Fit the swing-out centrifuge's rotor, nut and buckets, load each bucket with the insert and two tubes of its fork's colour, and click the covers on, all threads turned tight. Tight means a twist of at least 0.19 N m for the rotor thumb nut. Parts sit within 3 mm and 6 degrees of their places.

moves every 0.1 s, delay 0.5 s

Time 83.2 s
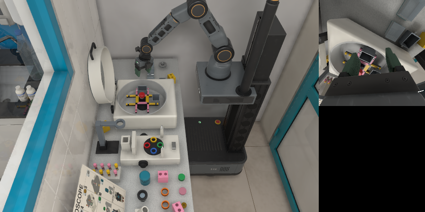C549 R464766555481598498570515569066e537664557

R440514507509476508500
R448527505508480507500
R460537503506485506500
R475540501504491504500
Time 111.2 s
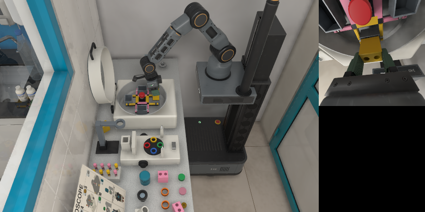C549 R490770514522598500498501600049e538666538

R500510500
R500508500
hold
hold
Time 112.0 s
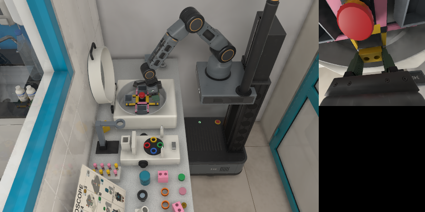C549 R490780514522598500498501600049e533670536

hold
hold
hold
hold
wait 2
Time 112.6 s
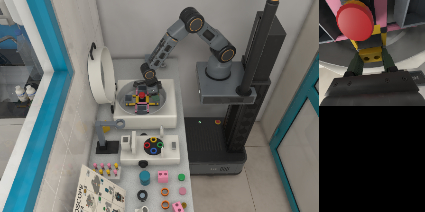C549 R490780514522598500498501600052e533670536

R500491500
R500481500
R500469500
R500463500
R500462500
R500466500
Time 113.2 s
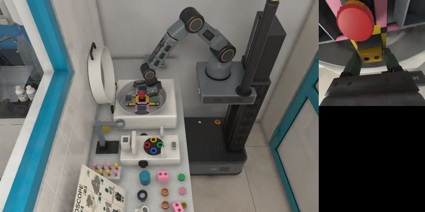C549 R490780514522598500498501600061e534669536

R500475500
R500485500
R500493500
hold
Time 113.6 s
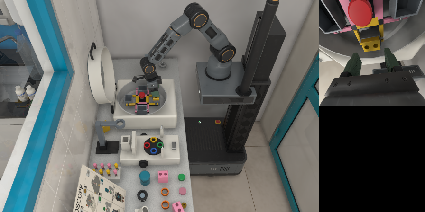C549 R490766514521598500498501600061e541663539

hold
hold
B496500502
B486500508
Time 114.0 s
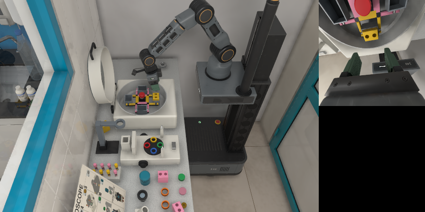C549 R490757514521598500498501600061e545661540

B471500516
B458499524
B448499529
B442498532
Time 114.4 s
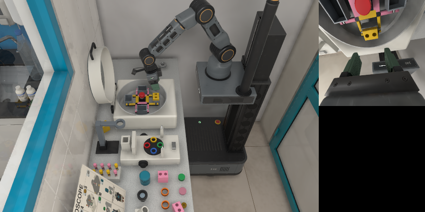C549 R490757514522598500498501600061e545661540

B440498532
B444498530
B452499524
B464499518
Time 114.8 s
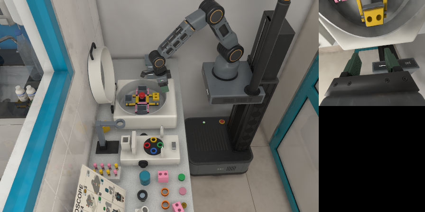C549 R509757508522598501492501600061e562661537

B479500511
B493500505
B503500506
B509500516
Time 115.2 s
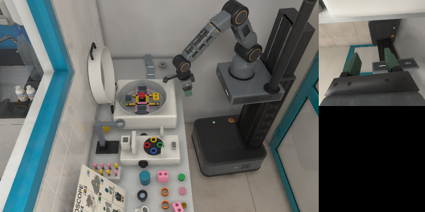C549 R538756501521598503483501598061e588661535

B514500529
B519501540
B524501548
R500500499 B528501555
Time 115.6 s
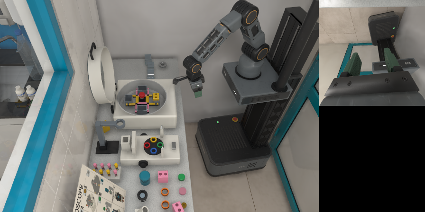C549 R544757500521598504480501598061e593661535

B531502561
B534502569
B537502573
B540503577
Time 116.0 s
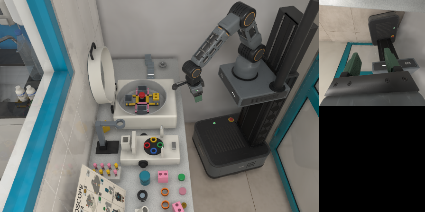C549 R543756485521598506468501595061e588661528

B541503582
R501500499 B541503582
B542503582
B541503581
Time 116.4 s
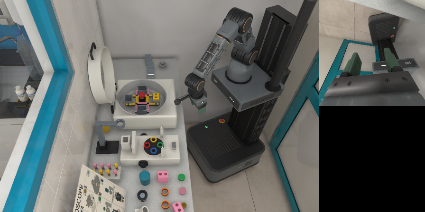C549 R546756466519598510452501588061e582661514

B540503579
B538503575
B535503570
B532503563
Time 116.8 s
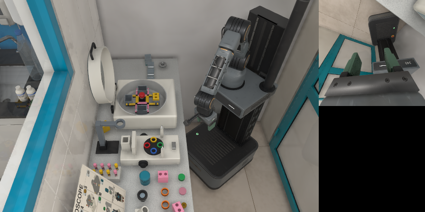C549 R554756440516598514432501574061e578661495

B529502555
R499500500 B525502546
B521501539
B516501531
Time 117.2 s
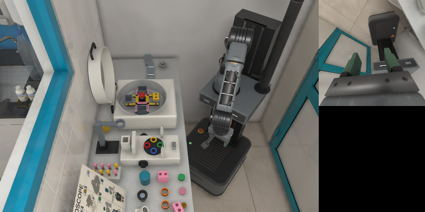C549 R568756418513598518417501556061e578661478

B511501522
R499500501 B506501512
hold
hold
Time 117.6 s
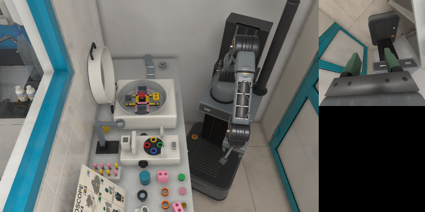C549 R579757405510598519410501543061e580661466

hold
hold
R490502499500504501496 B500500500
R479504499499509502500
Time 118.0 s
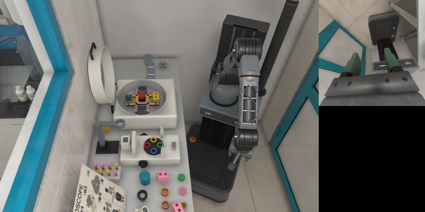C549 R582757402509598520408501540061e581661463

R465507497499515504500
R455510497499519505500
R446512495498523506500
R440513495497526506500
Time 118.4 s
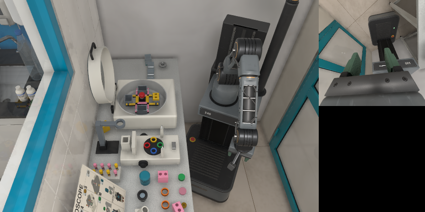C549 R580757402509598519410500544061e581661463

R438513495497527506500
R437513495497527506500
R437513495497527505500
R437513495497527505500
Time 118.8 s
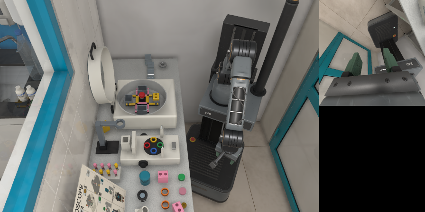C549 R563761401507599515424496565057e574663461

R437514494496527505500
R439516494496527504500
R443522495496525503500
R449528496497522503500
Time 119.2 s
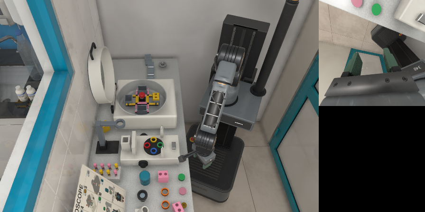C549 R536766400505599509456494589057e562668458

R464532497497515502500
R479532498498509501500
R491526498499504501500
R498518499
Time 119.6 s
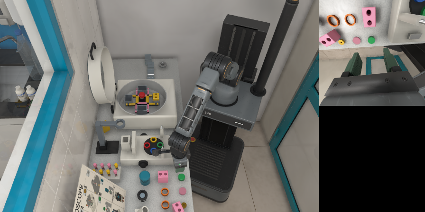C549 R510773398502600503493497600057e549677455

R501509499
R501503500
hold
hold
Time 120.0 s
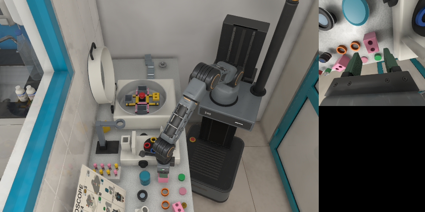C549 R499787397500600500509500600057e541687452

R500503501500497500500
R499507501500494500500
R498512501500492500500
R499514501499492500468
R500515501
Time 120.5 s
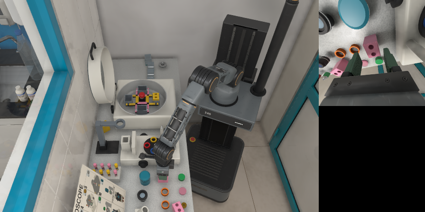C549 R499789397500600500509500600057e541688451

R500513500
R500508500
hold
hold
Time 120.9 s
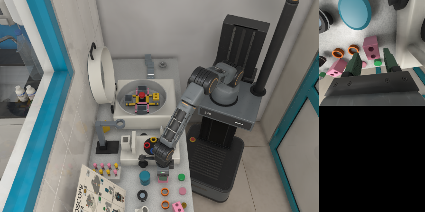C549 R499792398500600500500500600057e540691450

R500499500500500500461
hold
hold
hold
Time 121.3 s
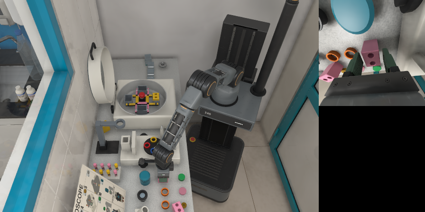C549 R499797398500600500498500600043e539693449

R500491500
R500480500
R500466500
R500456500
R499446500
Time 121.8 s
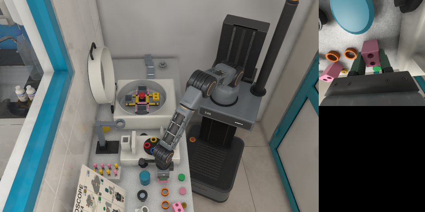C549 R499797398500600500498500600036e539693449

R499441502
R497441511
R494446522
R490458537
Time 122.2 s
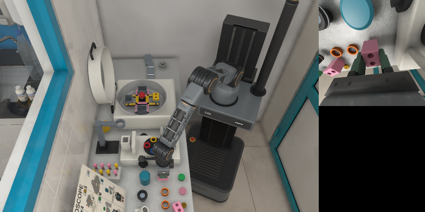C549 R499786398500600499498501600036e542685453

R488472549501500500500
R486486557
R485495560
R485501560
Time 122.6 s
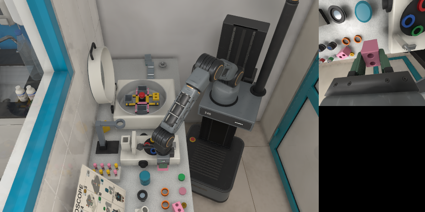C549 R498762401500600499498501600036e547673461

R485502560
R485501561
R485501562
R485502561
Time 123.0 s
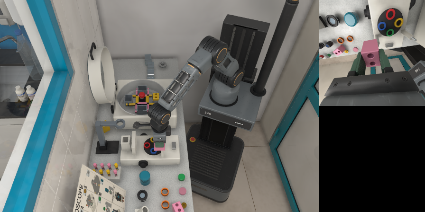C549 R493751422500600499498501600036e550663475

R485502560
R485501561
R484501561
R484502560
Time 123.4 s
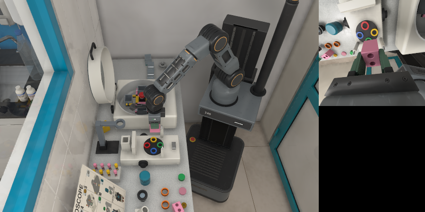C549 R488752448500600500498500600036e551658486

R484502560
R485502561500500500500
R485501561
R484502561
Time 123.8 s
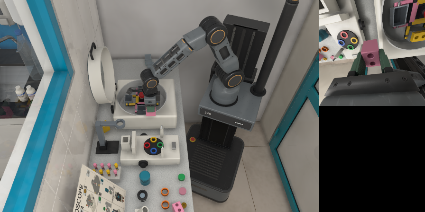C549 R482752474500600500498500600036e550657496

R484505561
R485511557
R487517550
R490523537
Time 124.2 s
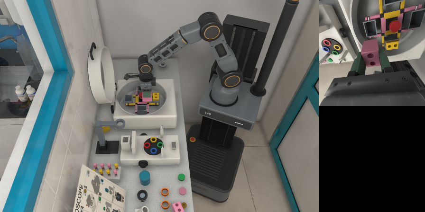C549 R476753500500600499498501600036e547658504

R494527524
R497524512
R499517504
R500509501
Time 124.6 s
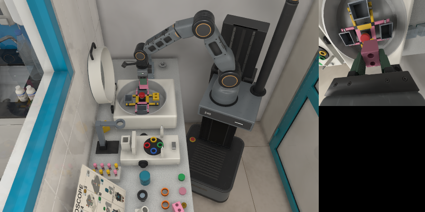C549 R471756524500600499498501600036e541662513

hold
hold
hold
R499503499
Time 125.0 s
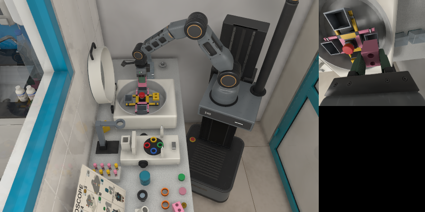C549 R468766533500600500498500600036e535667517

R498505499500499499500
R498507500
R498507500
R499509500
R500510500
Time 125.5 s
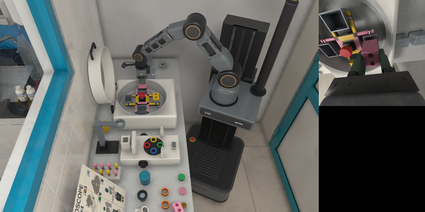C549 R469767533500600500498500600036e535667517

R501513500
R500516500
R500517500
R500515500
